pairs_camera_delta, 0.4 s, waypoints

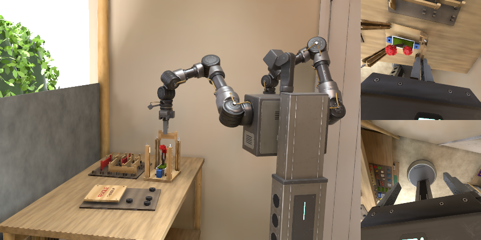R 487 -8 2302, -2 99 15, 97 -2 23, 110. L -78 63 2204, -2 99 15, 24 -14 96, 5. Base. Camera 618, 2 -99 -15

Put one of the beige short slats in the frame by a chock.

L: position x=-1 y=+81 z=+12 rotation rx=+0.0 ry=+0.0 rz=+0.1 grip=-5 | base forward=+0 left=+0 turn_left=+0.0
